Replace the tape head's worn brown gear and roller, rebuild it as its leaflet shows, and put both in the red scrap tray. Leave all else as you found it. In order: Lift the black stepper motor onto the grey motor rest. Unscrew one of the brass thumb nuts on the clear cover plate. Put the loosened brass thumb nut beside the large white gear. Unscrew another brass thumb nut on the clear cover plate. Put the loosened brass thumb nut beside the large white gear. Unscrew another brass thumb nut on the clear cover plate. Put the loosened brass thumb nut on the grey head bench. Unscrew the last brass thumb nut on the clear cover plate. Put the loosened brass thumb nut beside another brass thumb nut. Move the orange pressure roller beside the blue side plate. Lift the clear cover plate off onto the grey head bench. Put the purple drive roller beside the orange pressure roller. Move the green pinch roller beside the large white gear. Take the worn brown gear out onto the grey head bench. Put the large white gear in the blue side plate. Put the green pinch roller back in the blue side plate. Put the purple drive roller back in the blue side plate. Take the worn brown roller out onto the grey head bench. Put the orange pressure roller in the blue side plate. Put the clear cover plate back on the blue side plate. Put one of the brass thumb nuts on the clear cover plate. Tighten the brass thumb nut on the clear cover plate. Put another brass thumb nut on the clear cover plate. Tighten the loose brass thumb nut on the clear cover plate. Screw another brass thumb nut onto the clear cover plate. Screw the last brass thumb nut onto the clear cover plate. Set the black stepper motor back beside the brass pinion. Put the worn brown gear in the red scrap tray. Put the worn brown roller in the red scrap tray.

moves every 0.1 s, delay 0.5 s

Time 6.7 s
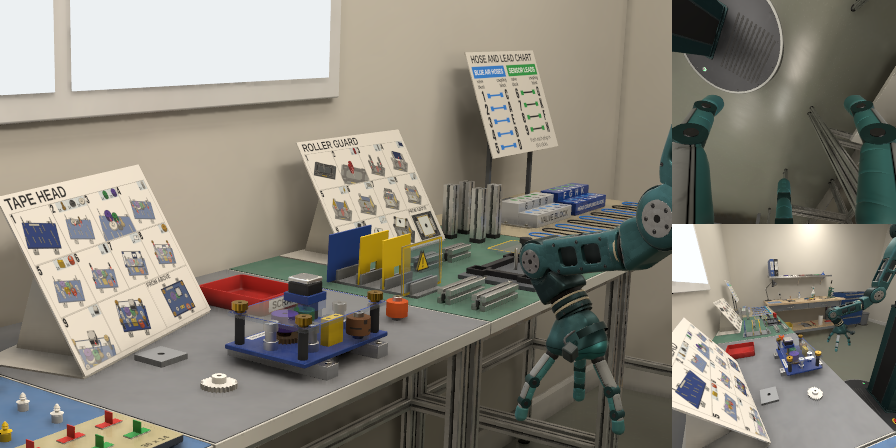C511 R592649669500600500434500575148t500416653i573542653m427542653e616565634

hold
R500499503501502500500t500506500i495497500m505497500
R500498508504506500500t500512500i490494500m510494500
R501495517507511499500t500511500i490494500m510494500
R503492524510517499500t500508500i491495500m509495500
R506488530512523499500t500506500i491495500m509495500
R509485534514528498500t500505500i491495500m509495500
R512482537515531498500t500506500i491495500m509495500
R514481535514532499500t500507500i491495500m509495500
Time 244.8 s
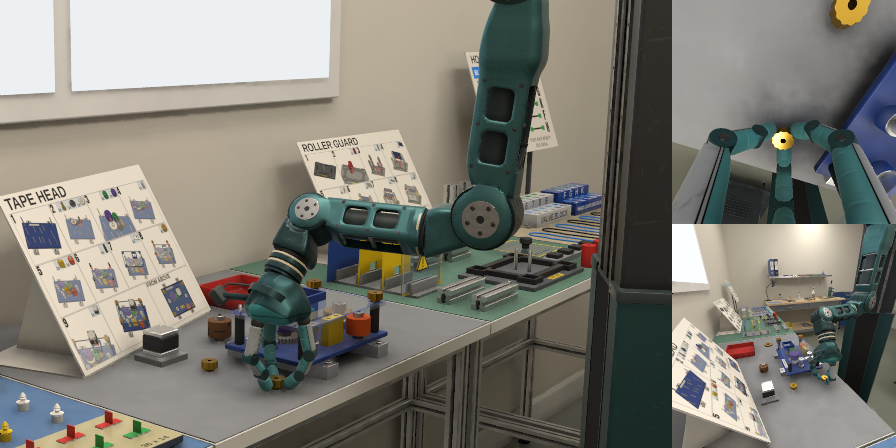C511 R477632649500600500568500573020t500481652i516509651m484509652e550567639

R500481500
R500471500
R501465501
R504460505500501500500
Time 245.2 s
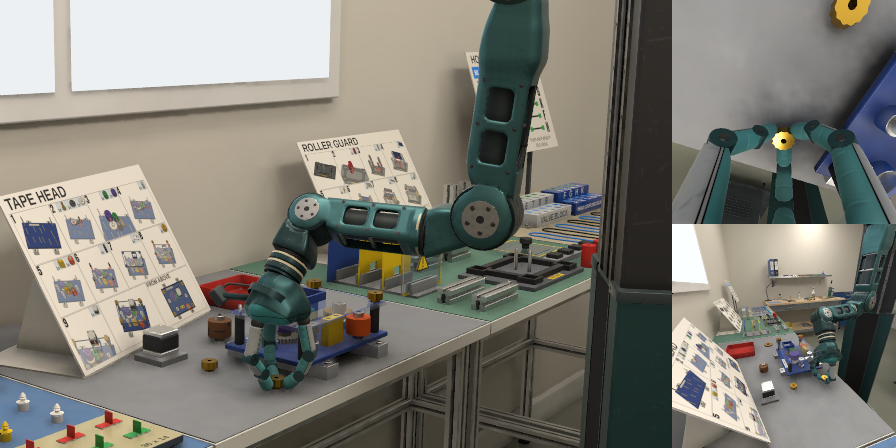C511 R477632649500600500568500573019t500482651i516509651m484509651e550567639

R508460509500503500500
R512462515500506499500
R516466520500508499500
R517474521500509499500
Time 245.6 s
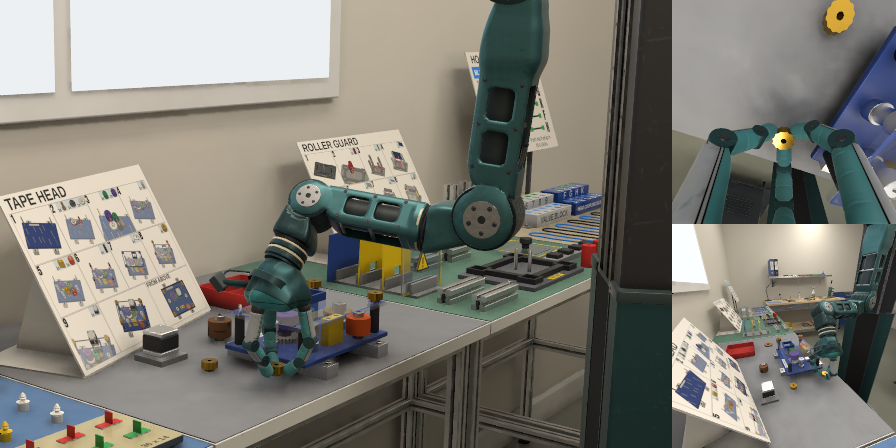C511 R477625648500600500568500573019t500482651i516509651m484509651e551567639

R516485518500508499500
R511500513500505500500
R506511508
R503514504501501499500
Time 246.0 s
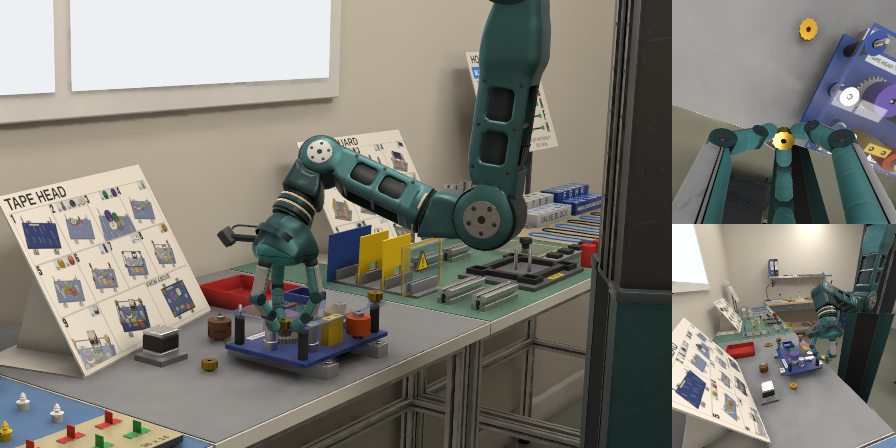C511 R480609652499600500571501570019t500482651i516509651m485509651e551567639

R501511502
hold
R500502500
hold
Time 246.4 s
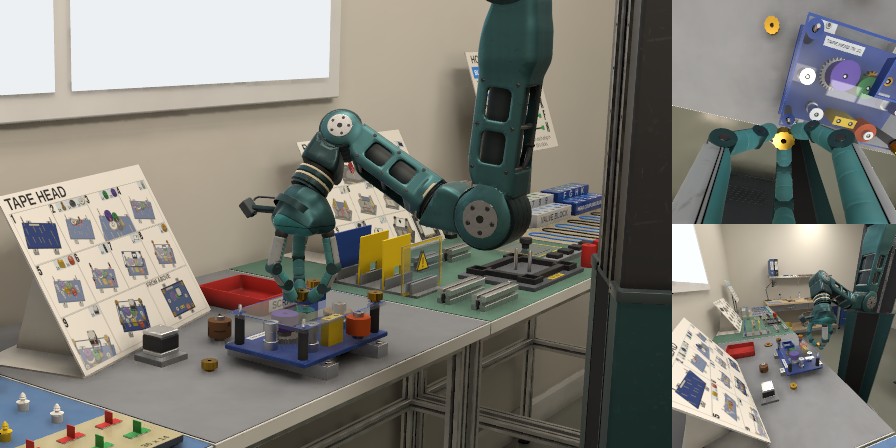C511 R486602660499600499578501562019t500482651i516509651m485509651e553567639

hold
hold
R499502500
R499505500
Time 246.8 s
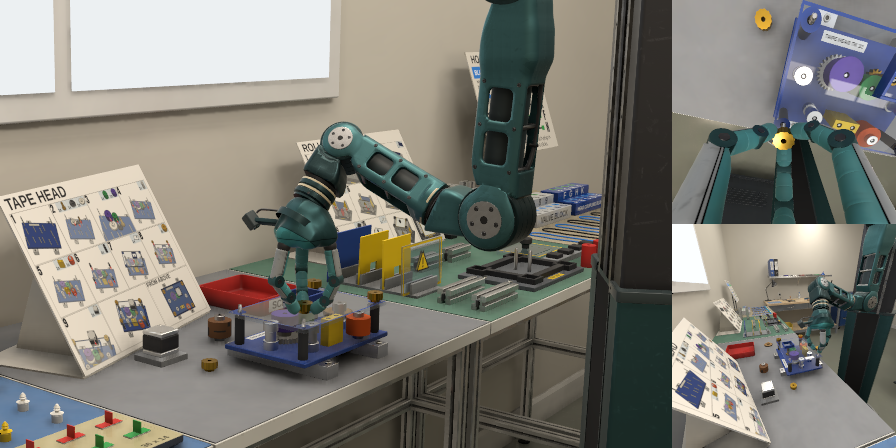C511 R486606661500600500579500561019t500482651i516509651m485509651e554567638

R499508500
R500508500
R500508500
R500507500
Ri487492494m514491492
hold
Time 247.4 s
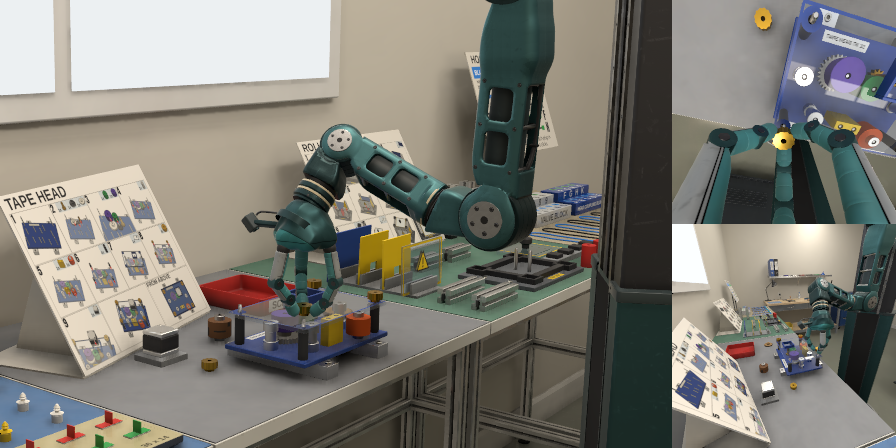C511 R486608661500600500579500561019t500482651i516509651m485509651e554567638

hold
Rt500508497i490494495m511493494
Rt500503499i497498498m504498498
Rt500499500i501500500m499500500
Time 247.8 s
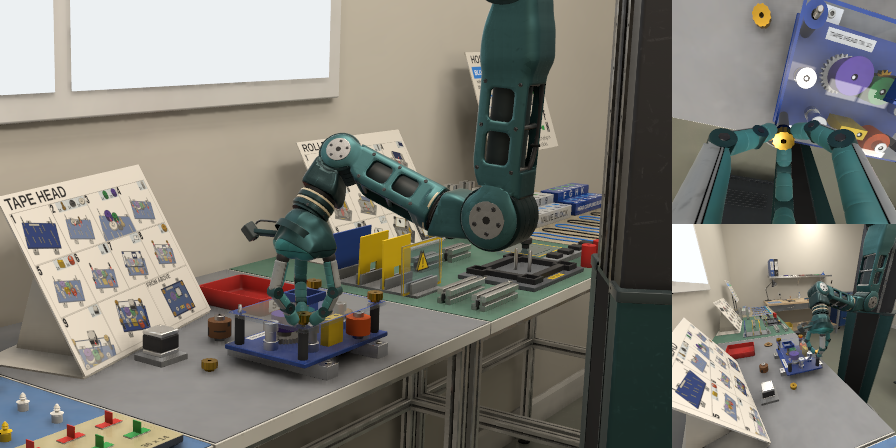C511 R486611661500600500579499561019t500482651i516509651m484509651e554567638

Rt500499500i501501500
Rt500498500i501501500m499501500
Rt500498500i502501500m499501500
hold
Rt500500499
R498500499
R490498494
R483497489
R488497489
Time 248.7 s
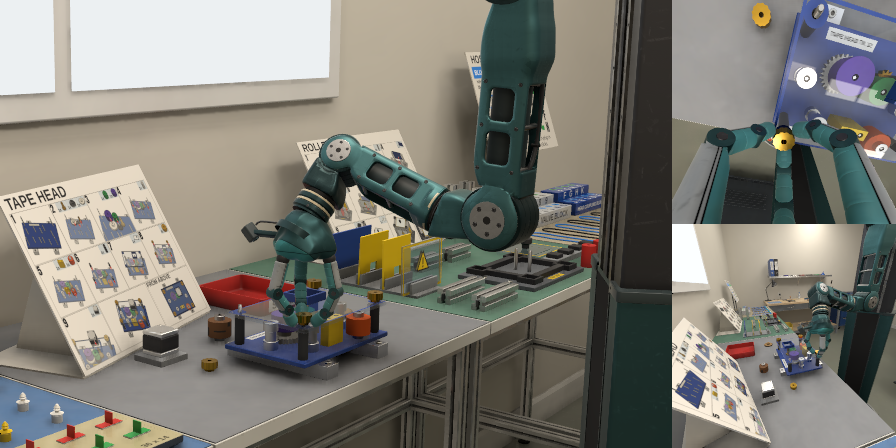C511 R486611661500600500579500561025t500479651i518510652m482510652e555567638

R499499492m502499499
R511500498t500499501i501500500m499500500
R518500502t500498501
R523500499499500500500t500498501
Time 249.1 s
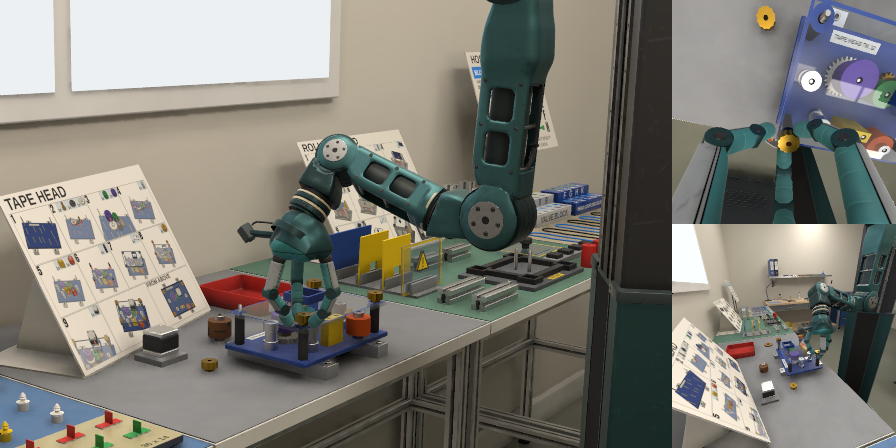C511 R484611659501600500579499561027t500479650i519511652m480512652e554567638

R525501494m499501500
R519501500
R509500509i491495497
R497500515
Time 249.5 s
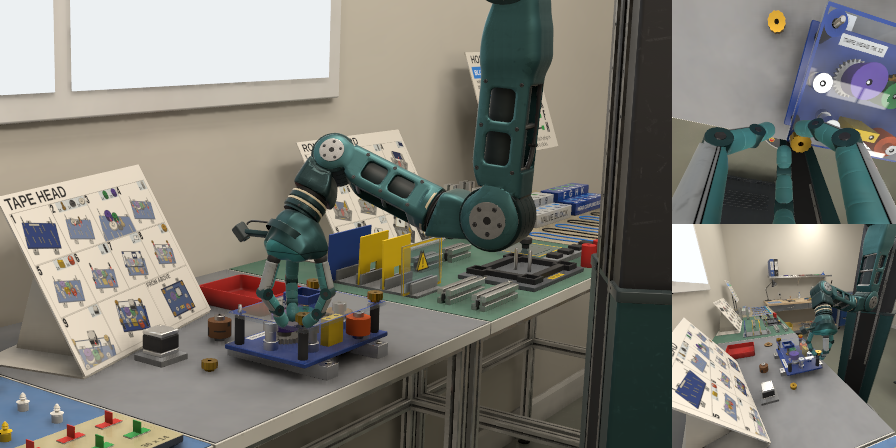C511 R483610657500600501579500562029t500479651i522512653m481511652e554567638

R488501516t500499501i499500500
R489501521
R493501525i502501501
R492500516t500506498
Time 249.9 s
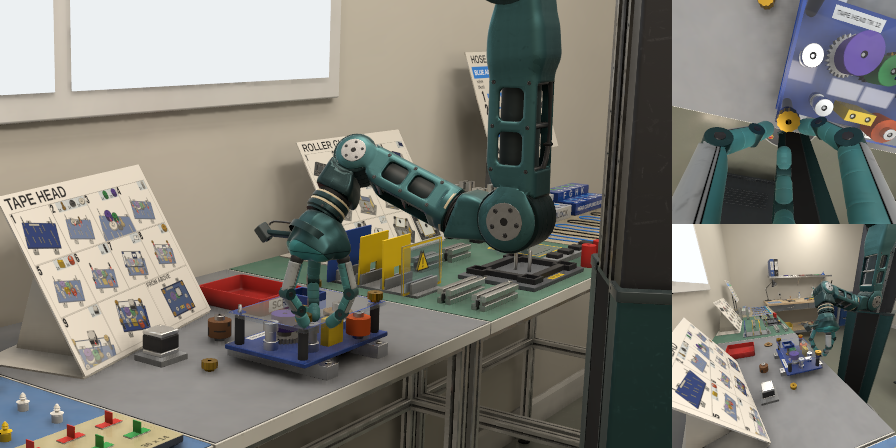C511 R492610658500600500579501562031t500477652i522513653m480512652e560567634

R488500502t500508497
R489500489t500503499
R491500482t500499500
R487499480m500500501
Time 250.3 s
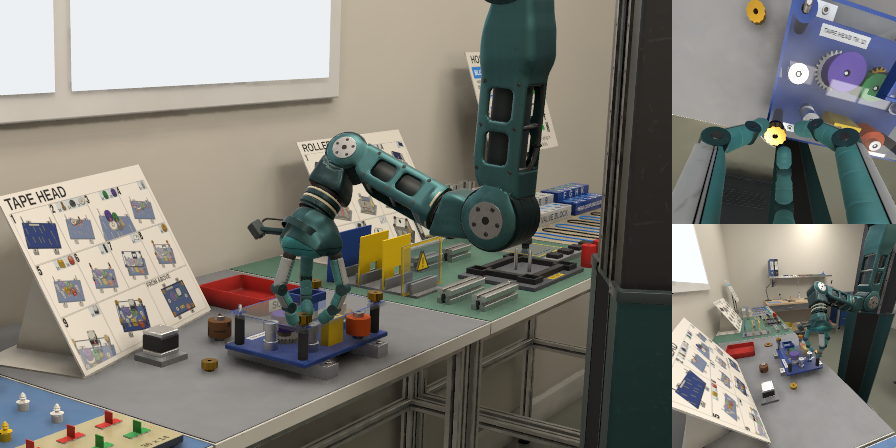C511 R488610664500600500578501562034t500470654i520511652m480512652e555567638

R482500483m504498499
R491500486m507496498
R505500489m508495497
R516500495m504498499
